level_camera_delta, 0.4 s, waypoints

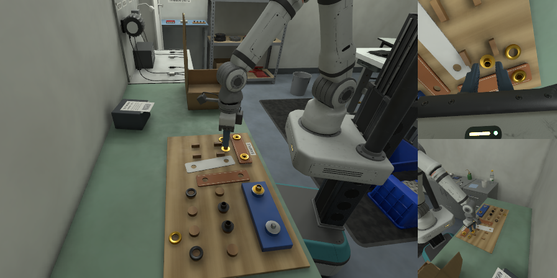R 72 453 606, 1 100 0, 16 0 99, 27. Camera 501, 2 60 80, 100 -3 0

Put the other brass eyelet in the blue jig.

R501522500500493500500
